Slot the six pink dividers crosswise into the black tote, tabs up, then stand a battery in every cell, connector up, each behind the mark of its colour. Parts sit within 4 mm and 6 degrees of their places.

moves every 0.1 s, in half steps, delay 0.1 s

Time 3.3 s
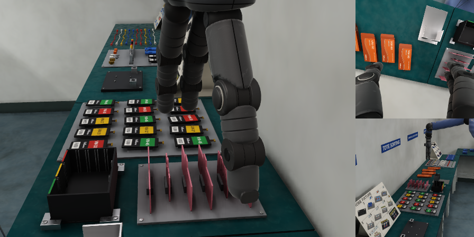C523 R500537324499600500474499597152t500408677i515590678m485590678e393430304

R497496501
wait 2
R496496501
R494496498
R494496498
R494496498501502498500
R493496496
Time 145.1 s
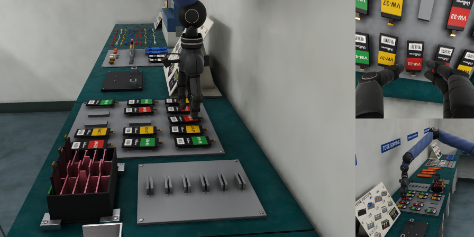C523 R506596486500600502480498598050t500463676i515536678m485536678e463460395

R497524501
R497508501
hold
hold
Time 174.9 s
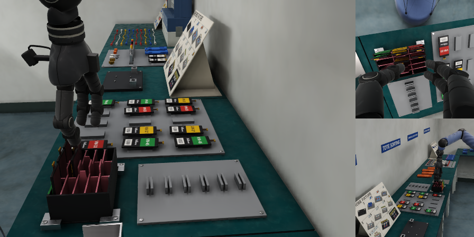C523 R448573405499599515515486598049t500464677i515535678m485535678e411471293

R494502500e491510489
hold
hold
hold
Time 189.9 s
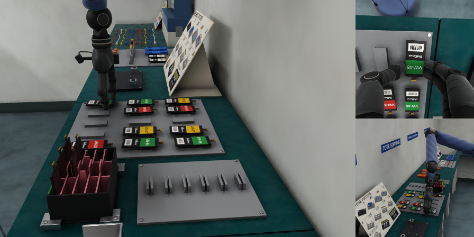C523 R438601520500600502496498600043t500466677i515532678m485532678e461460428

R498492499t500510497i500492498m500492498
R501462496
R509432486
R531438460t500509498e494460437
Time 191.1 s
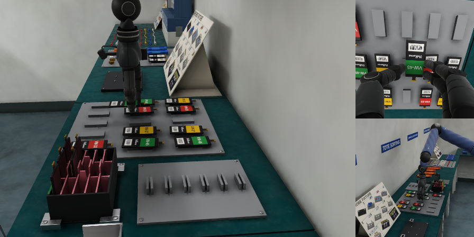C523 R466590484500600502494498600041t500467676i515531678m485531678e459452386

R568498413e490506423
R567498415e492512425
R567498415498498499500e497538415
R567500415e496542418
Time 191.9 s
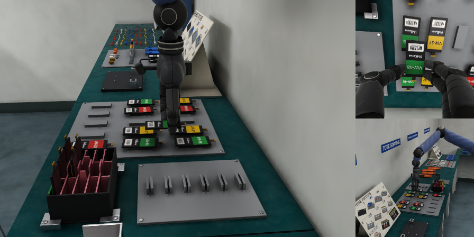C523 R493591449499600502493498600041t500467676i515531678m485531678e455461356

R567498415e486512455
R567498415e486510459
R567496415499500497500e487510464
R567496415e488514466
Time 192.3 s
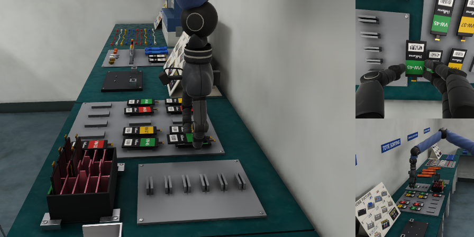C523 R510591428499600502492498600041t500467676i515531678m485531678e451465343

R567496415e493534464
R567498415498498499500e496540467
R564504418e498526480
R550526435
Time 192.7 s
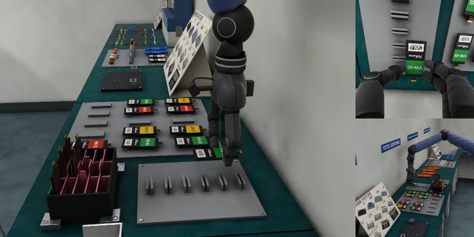C523 R524592410499600503491497600041t500467676i515531678m485531678e449470336

R534542455
R516536478
R504516495499500497500t500507499i500494499m500494499
Rt500502500i500498500m500498500
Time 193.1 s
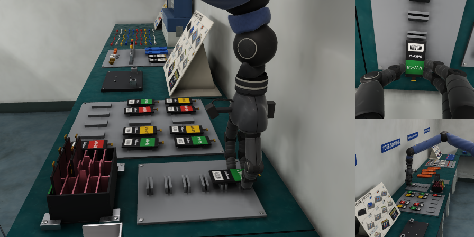C523 R529599403499600502491498600041t500467676i515531678m485531678e450474336

Rt500499500i500501500m500501500
Rt500498500i500502500m500502500
Rt500497500i500504500m500504500
Rm500503500
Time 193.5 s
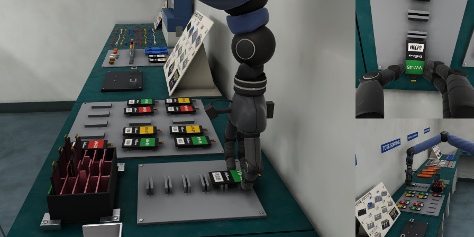C523 R529599403500600502491498600045t500465677i515533678m485533678e450474336

hold
Rm500501500
R497496501500502500500m500501500
R508498501500512500500
R521502501500524500500
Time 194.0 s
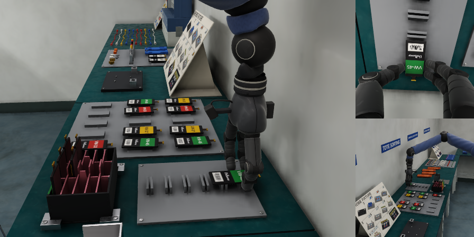C523 R529599403500600502491498600050t500463677i515535678m485535678e450474336

R529502501500530500500
R527502501500530500500
R516498501500520500500
hold
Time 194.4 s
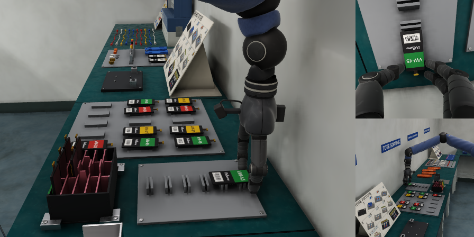C523 R535600403499600502511498599050t500463677i515535678m485536678e452477338

hold
R497496501
hold
hold
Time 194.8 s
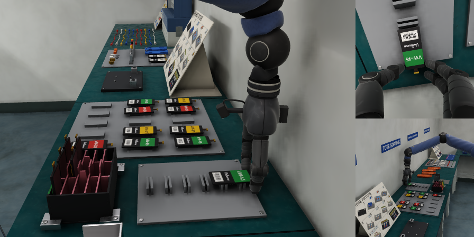C523 R535600403499600502514498599050t500463677i515535678m485536678e453478339

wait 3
Rt500504500i500495500m500496500
R499498502t500505500i500494500m500495500
Rt500505500i500494500m500495500
Rt500501500i500499500m500499500
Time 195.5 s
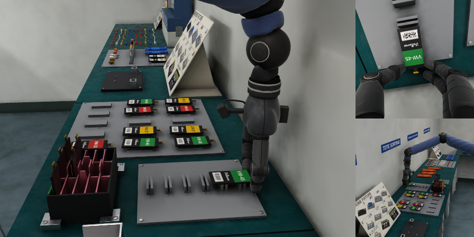C523 R536600403499600502514498599043t500467677i515532678m485532678e453478339

Rt500503499i500497499m500499500
Rt500505498i500496498m500497499
R496492501
R490474499t500505499i500494499m500497499e495488496
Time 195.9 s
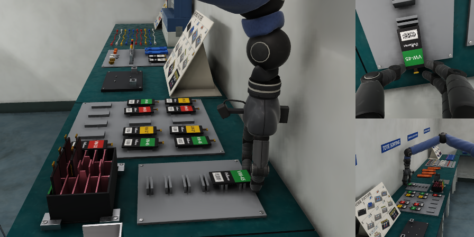C523 R535600403499600502514498599039t500468676i515532678m485529677e453478339

R481454500e489478490
R465436499e479472476
R448430497e472472465
R434434495500500500500e466472457
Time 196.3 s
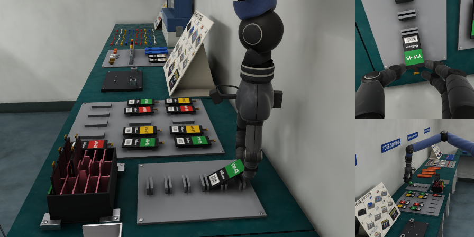C523 R530590403500600502514498599038t500469676i515531678m485528677e450473336

R426446494
R430464493
R438478496
R446482496
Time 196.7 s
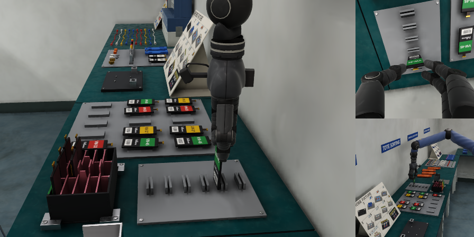C523 R516581401501600502514498599038t500469676i515531678m485528677e442468326

R453474497
R454448493499500504500e477482480
R451426490500500506500e473472480
R431436479499500510500e469484468
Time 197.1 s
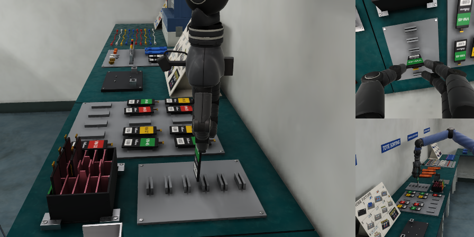C523 R505571400499600502514498599038t500469676i515531678m485528677e435464318

R408462471497500514500e465496459
R395478466499500516500e461504453
R393480466499500516500e458498456
R392482463499500516500e453486459
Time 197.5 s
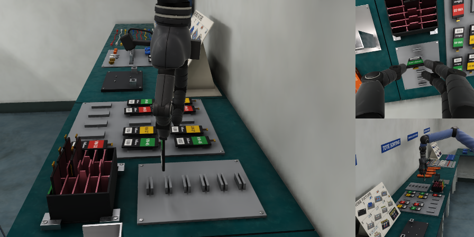C523 R484565393491600501514500599037t500469676i515531678m485528677e425464308

R391484465497500514500e448476461
R389488466499500510500e441486455
R391490467e436498446
R401494468t500504499i500494498m500499500e439504450
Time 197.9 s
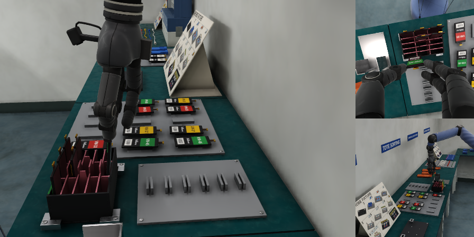C523 R462563385485599501514501599037t500469676i515530678m485528677e412461298

R418496474e450504462
R452498486e471504480
R482498498
hold
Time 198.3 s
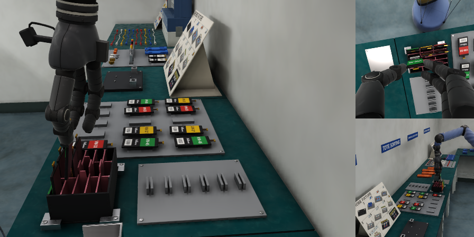C523 R451563382484599501514501599036t500469676i515529678m485527677e405461292

hold
R498496499499500502500
hold
hold
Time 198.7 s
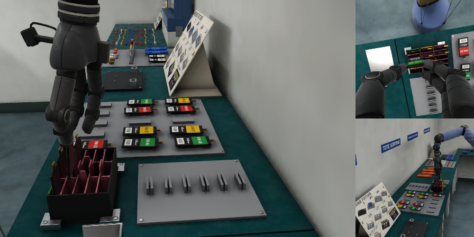C523 R451563382483599501514502599036t500470676i515529678m485527677e405461293

hold
R500522500497502508500t500506499i500494499m500498500
R503548499497504516500t500507499i500493499m500497500
R503562499497502516500t500507498
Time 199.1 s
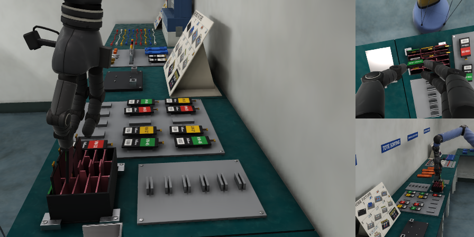C523 R451568381478597500515504599034t500471676i515530678m485526677e409461295

R500562500497500509500i500490498m500497500e529514514
R496550501500500500500t500507498e512518502
R493536502500500494500i500489497
R492520499501500492500
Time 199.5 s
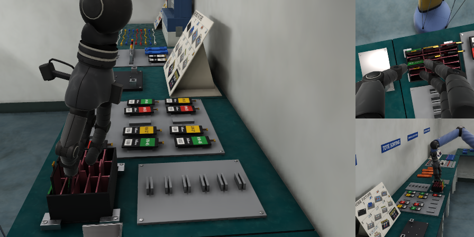C523 R451580381475597499515505599033t500471676i515530679m485523677e413464297

R494512500501500492500
R494508500
R493508502499500496500
R493506502500500494500
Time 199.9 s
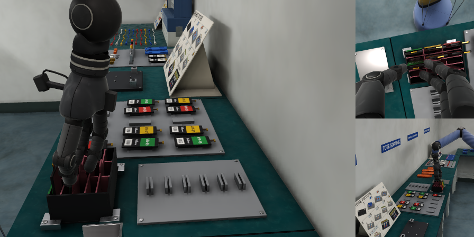C523 R450582381478598499515504599033t500471676i515531679m485523677e412466295

R496504501500500494500
R496502501
R496500501501500498500
hold
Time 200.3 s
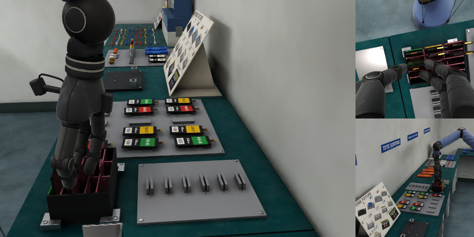C523 R450583381482598499515504599034t500470676i515532678m485523677e411468294

R497500501
Rt500506499i500491498
Rt500502500i500497500
Rt500499500i500501500m500501500
Rt500498500i500502500m500503500
Rt500497500i500503500m500504500
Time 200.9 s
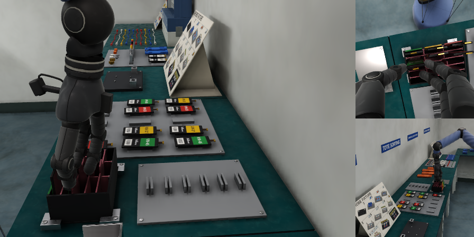C523 R450583381482598500515503599036t500469677i515533679m485523677e410468294

Rt500496500i500504500m500505500
Rt500496500m500509501
Ri500500499
Rm500506501
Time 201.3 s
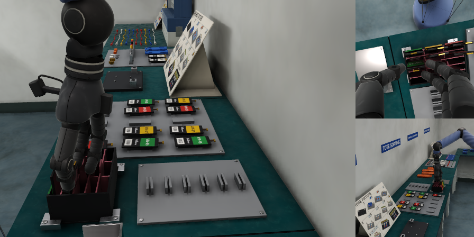C523 R450584381482598499515503599045t500465677i515537679m485529677e411468294

hold
hold
R499496502m500501500
R502492501
R504488501
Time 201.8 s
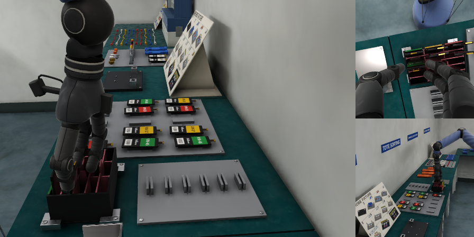C523 R450584381482598499515503599048t500464677i515535678m485534678e411468294

R501482503
R499468508504502495500
R495456515510502491500e464510471
R492456523517500482500e446528454
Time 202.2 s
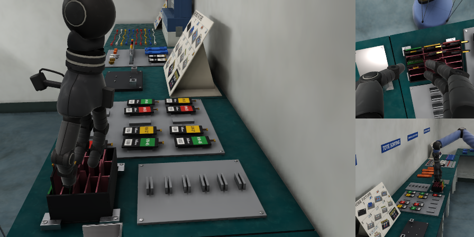C523 R451580381483599500516502599049t500464677i515535678m485535678e409467293

R490466530520500479500e443550445
R489478539518500483500e462556457
R492490542513500487500e486546478
R499498529506500494500
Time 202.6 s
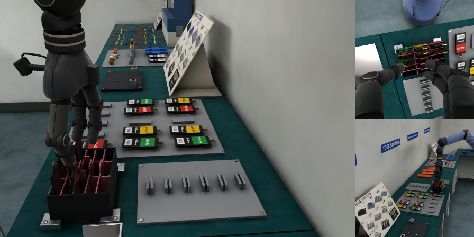C523 R450573388496599513516488598049t500464677i515535678m485535678e400474284

R498500512
R497500501
R494502500
hold
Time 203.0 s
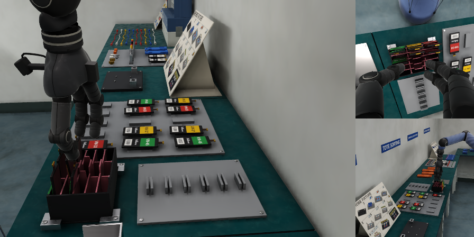C523 R450574391498599515515485598049t500464677i515535678m485535678e400477284

hold
Rt500499500
hold
hold
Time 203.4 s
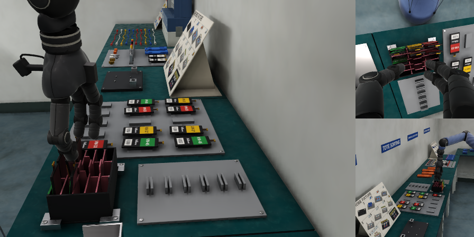C523 R449574391499599515515485598048t500464676i515535678m485535678e400477284

R491498501t500499500
R483498501
R481500500
R481500500
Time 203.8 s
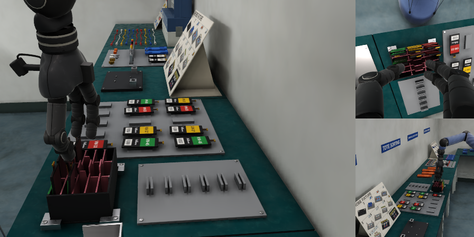C523 R447574391499599515515485598048t500464676i515535678m485535678e399478283

R483500501
R485500501
R489500501
Rt500498501
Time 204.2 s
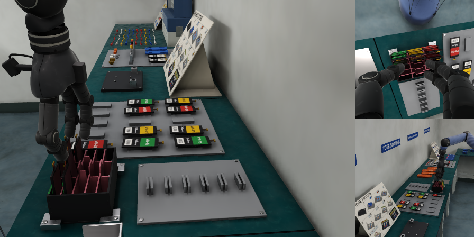C523 R445574391499599515515485598049t500464676i515535678m485535678e398479282

hold
R497498501
hold
R497498501
hold
R497496503
R497494503
R499488504t500498501i500501500m500501500
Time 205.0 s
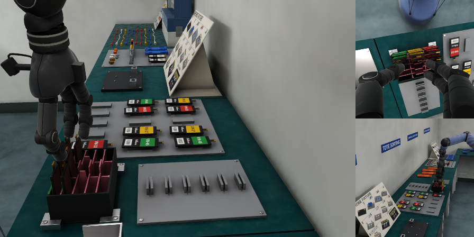C523 R445573391499599515515485598049t500463677i515535678m485535678e398479282

R504480508496500499500t500499500
R512472515490500499500t500500499
R521472524482500498500t500501499
R526478528477500499500e563416570
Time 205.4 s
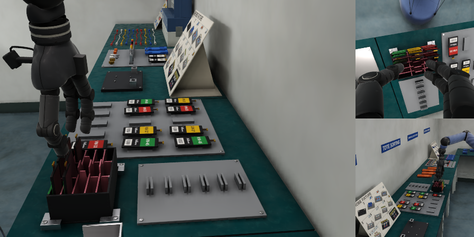C523 R446570392499599512515488598051t500462677i515536678m485535678e401474285

R519486519e538444549
Re508486513
R494496498501500498500
R496498499
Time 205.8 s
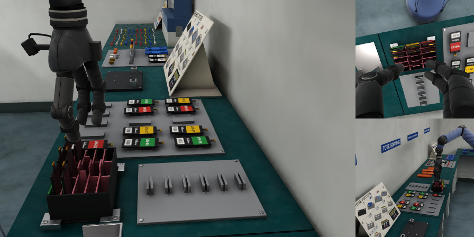C523 R450567395499600502515498599051t500462676i515536678m485536678e410462295

hold
hold
hold
hold
